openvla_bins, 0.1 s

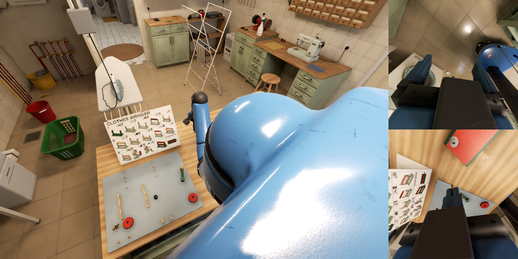R 12 -4 931, -6 62 79, 85 45 -28, 3. L -623 875 265, 0 68 73, 57 -60 56, 94. Base. Head -55 47. Camera 1767, 0 -68 -73

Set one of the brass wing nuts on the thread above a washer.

140 118 138 123 134 131 0 128 128 128 128 128 128 255 128 128 128 128 128
